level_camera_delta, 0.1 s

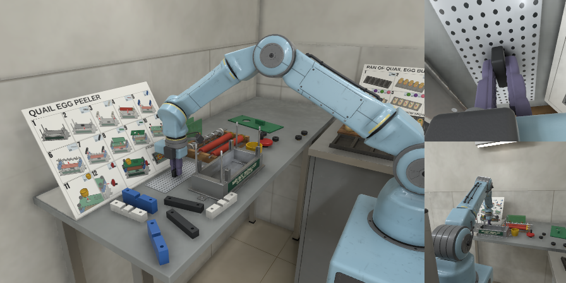R -111 453 860, 0 100 0, -83 0 55, 11. Base. Camera 474, 0 38 93, 100 0 0

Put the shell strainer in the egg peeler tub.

R500481500500500500489
